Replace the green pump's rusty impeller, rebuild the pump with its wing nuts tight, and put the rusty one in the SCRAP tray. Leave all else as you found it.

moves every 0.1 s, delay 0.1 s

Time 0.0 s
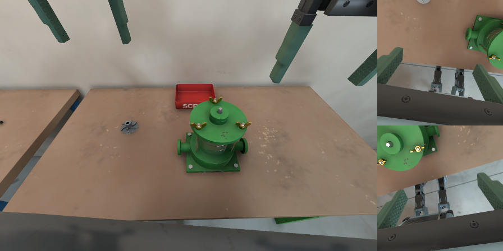C550 R547529298500600500600500494110e613497263 L455523321500600501600500494110e396495279

hold
B501498501
B502492504
B504484508
B506476512
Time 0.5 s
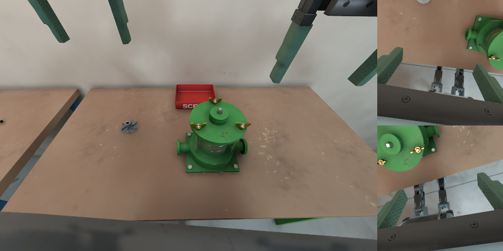C550 R547529298500600500600500494110e613497262 L455523321501600501600499494110e396495280

B508471515
B509469516
B508469516
B507471515
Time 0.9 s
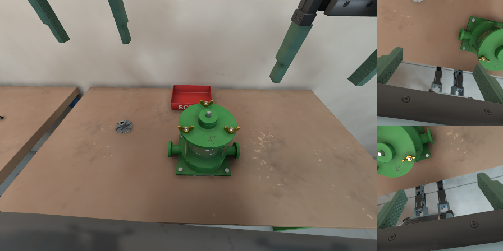C550 R547529298500600500600500494110e611497262 L455523321500600501600500494110e394495280

B506476513
B505483509
B503490505
hold
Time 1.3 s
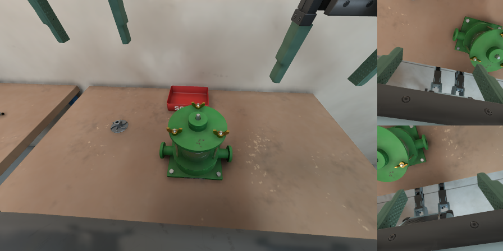C550 R547529298500600500600500494110e611497263 L455523321500600501600500494110e395495279

hold
hold
hold
hold
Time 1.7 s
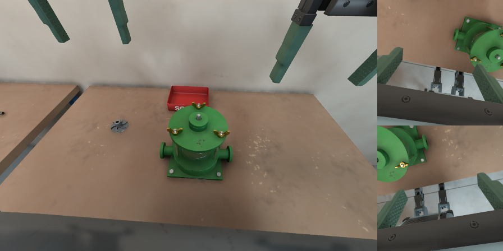C550 R547529298500600500600500494110e613497263 L455523321500600501600500494110e396495280

R497504501500500500460 L499505499
R492509503500500500460 L496512496
R484516507500500500460 L492523492
R478523510500500500462 L489533489
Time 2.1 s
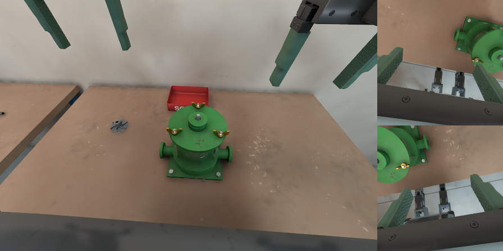C550 R545532299500600500600500494083e612497264 L454526320500600501600500494110e394496279

R473530511 L487540487
R470533510e481504519 L486544485e476518492
R469535507e479504519 L486546484e477518490
R469535505e478506519 L486545484499500500500
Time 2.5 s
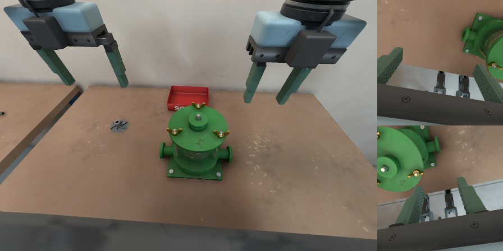C550 R533545303500600499600500494053e605499272 L449544314500600501600500494110e384504277

R472533504 L487541486
R476528503 L488536487
R483520502 L492526490
R489512501 L495516494
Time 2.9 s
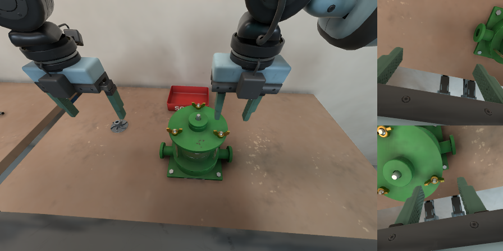C550 R521559304500600499600500494053e595503280 L443562308500600500600500494110e375514272

R495505500 L498507498
hold
hold
hold
R505503502
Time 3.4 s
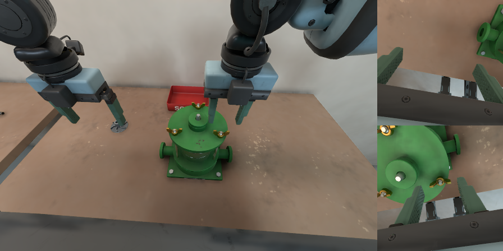C550 R520561305500600500600500494053e594503281 L442564307500600500600500494110e374515272

R510507505
R513513506
R513516506
R508517503
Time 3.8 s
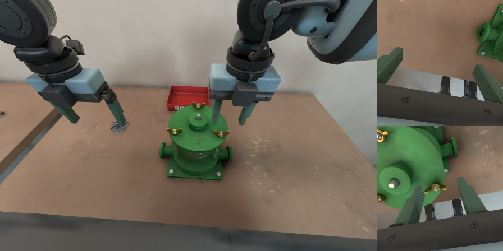C550 R523564306500600500600500494053e596506281 L442564307500600500600500494110e374515272

R501515499e501503501
R494509488501501500500
R491502477501502500500
R499500473500502500500
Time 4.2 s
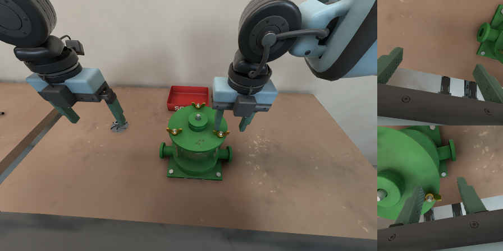C550 R524570304500600501600500492052e598507281 L442564307500600500600500494110e374515272

R510500472499502500500
R521499487499502500500
R524499504499502500500
R517500521499503500500e509502495
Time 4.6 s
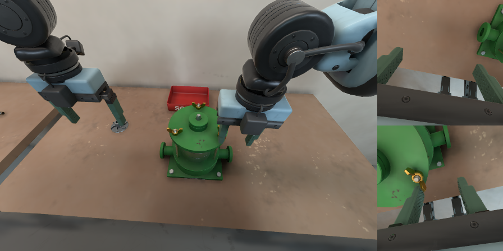C550 R527569296500600500599500490053e603507278 L442564307500600500600500494110e374515272

R506500529500503500500
R491499526
R480499515500502499500
R476499497500503499500
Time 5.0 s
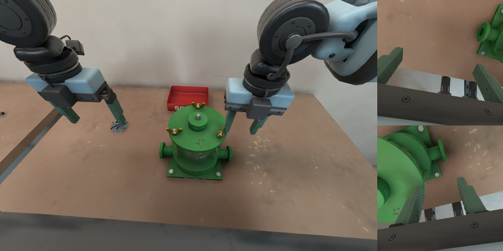C550 R530569305499600500599500487052e603508279 L442564307500600500600500494110e374515272

R480500481501503500500
R492500472501503501500
R505500470 L500500499
R517500481500502500500e518497488
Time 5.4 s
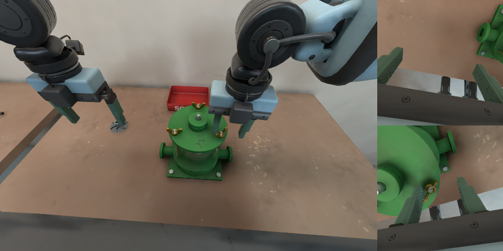C550 R523569300500600500598500482053e598506280 L442564307500600500600500494110e374515272

R523500497499503500500e520501488
R521500514499503500500e514505493
R513500527e504506500
R498500528500502500500e491502507
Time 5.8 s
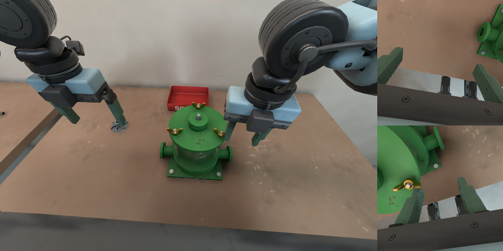C550 R530569298499600500598501479053e605506277 L442564307500600500600500494110e374515272

R484500520500503499500
R477500503500503499500
R477500488501503500500
R486500475501503501500
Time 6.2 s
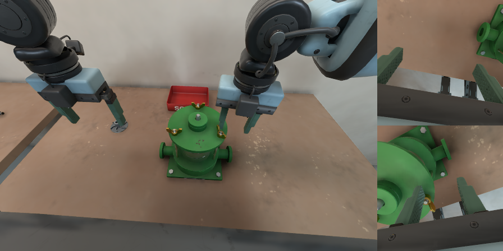C550 R525569304500600499597499475052e597506281 L442564307500600500600500494110e374515272

R498500469500502500500
R512500476500502500500
R522499490499502500500e521500487
R524499508499502500500e518503490
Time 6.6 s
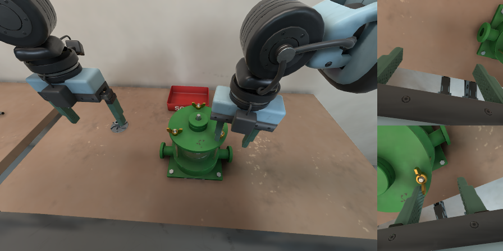C550 R526569295500600501596500471054e602505277 L442564307500600500600500494110e374515272

R518500522500503500500e510505496
R504500528500503500500e498504504
R491500525500503500500
R479500510
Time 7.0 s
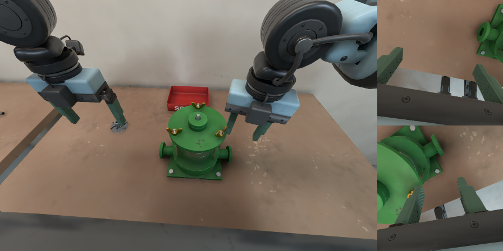C550 R530569304500600500595500468052e602506278 L442564307500600500600500494110e374515272

R475500494501502500500
R481500479501503500500
R492500470500503500500e498491496
R506500473500502500500e510494491
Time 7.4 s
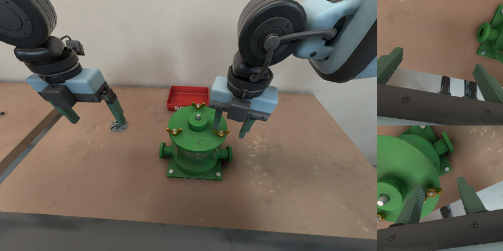C550 R523569301500600500594500465053e597505280 L442564307500600500600500494110e374515272

R519499484500502500500e519499488
R524499501499503500500e521504489
R522500517499503500500e516506493
R510500527500502500500
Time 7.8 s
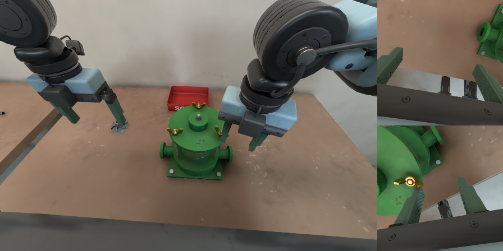C550 R529568296499600500592500461053e604505276 L442564307500600500600500494110e374515272

R497500527500502499500
R484500515500503499500
R477500502501503500500
R483500497
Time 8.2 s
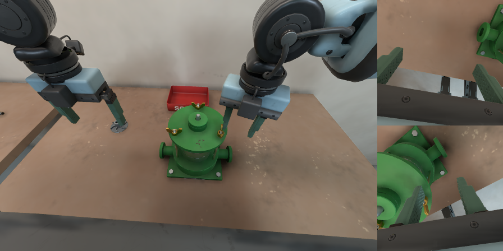C550 R528568304500600499591499458052e601505279 L442564307500600500600500494110e374515272

R493500498
hold
hold
hold
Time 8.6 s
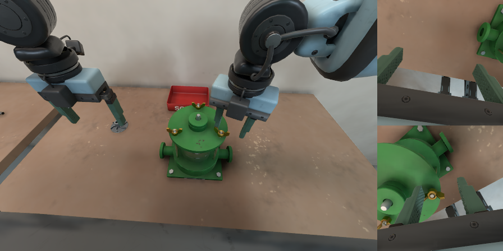C550 R524568303500600500590500457053e597505280 L442564307500600500600500494110e374515272

hold
R499499499
hold
hold
hold
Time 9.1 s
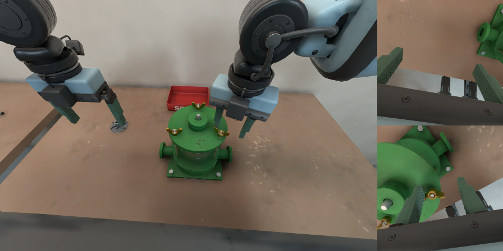C550 R524568303500600500590500457053e597505280 L442564307500600500600500494110e374515272

R494501503500502500500
R489503506500504500500
R488504500500504500500
R491504493500504500472e493495501
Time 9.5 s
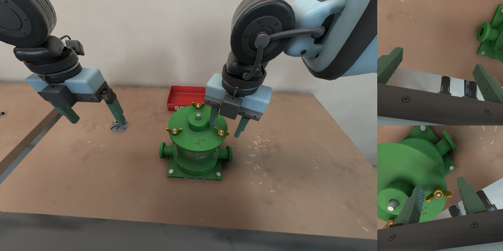C550 R521569305500600500589500454053e595505281 L442564307500600500600500494110e374515272

R496503492500503500500
hold
hold
R500500500
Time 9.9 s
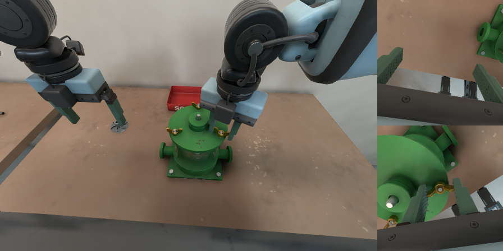C550 R519570302500600500587500450039e593504282 L442564307500600500600500494110e374515272

hold
R500501500500496500500
R500501500499477500500
R500500500499457500500e504511504
R500499500500447500500
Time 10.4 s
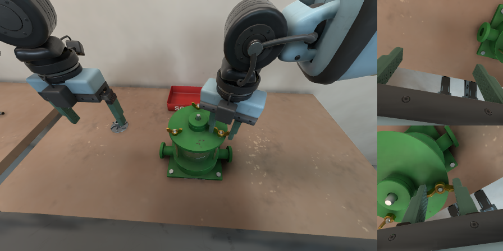C550 R519570302500600500596500471039e594506283 L442564307500600500600500494110e374515272

R501498500500448500500
R501496500500465500500e501505502
R500494500500485499500
R500491499500495499500
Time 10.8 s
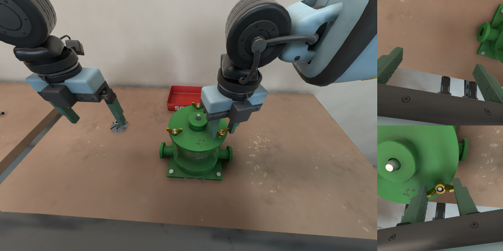C550 R519569302499600500595501532039e594509284 L442564307500600500600500494110e374515272

R500490499500497500500
R501489500
R500490500
R500494500
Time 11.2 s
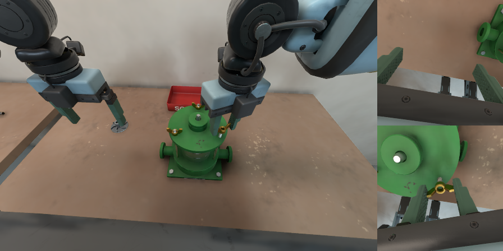C550 R519565302500600500594500535039e594507283 L442564307500600500600500494110e374515272

hold
hold
R507499499500501500500 L506499500500500500460
R515498497500502500500 L514498500500500500460
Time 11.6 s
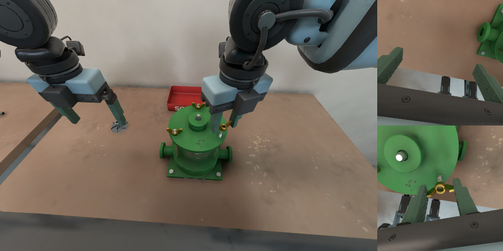C550 R519564302500600500594500535039e594507283 L442564307500600500600500494110e374515272

R527500493500503500500 L528494500500500500460
R535505490500505500500e532504482 L539490499500500500460e529483520
R537515487500508500500e534508480 L547488499e537479522
R534526484499510500500e533514482 L550489499
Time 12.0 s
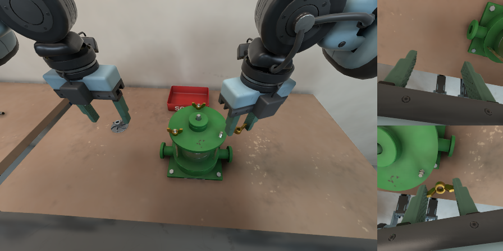C550 R530564300500600500595500530039e604508278 L453562307500600500600500494063e382511278

R528538484499512500500e528519486 L552492499
R522546484500512500500e522521490 L552497499
R516551484500512500500e516524495 L549503498500500500500
R512552486500512500500e510525499 L543506498
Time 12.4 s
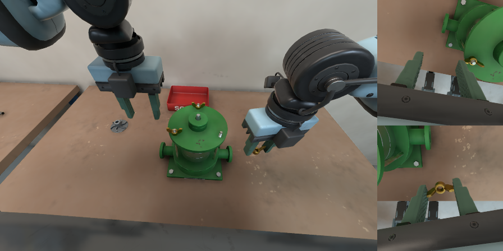C550 R543582292500600500599500512039e618518271 L478558307500600500600500494052e406502290

R508553487500511500500e507526502 L531507499
R504552489500510500500e502526505 L519504499e512499504
R502548491500509500500e499525506 L508502499e506502503
R501541494500508500500 L502501500e502502502
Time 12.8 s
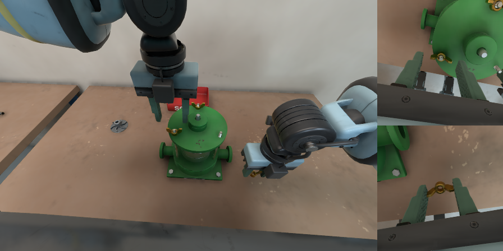C550 R546605287500600500600500496039e619530273 L490560306500600500600500494052e414502293

R500530497500505500500
R500519499500503500500
R500513500
R500510501
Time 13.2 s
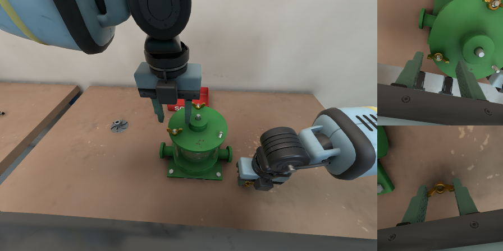C550 R546617285500600499599500489039e618535275 L490561306500600500600500494052e415503293

R500506500
hold
hold
R500500500500500500523 L495502494
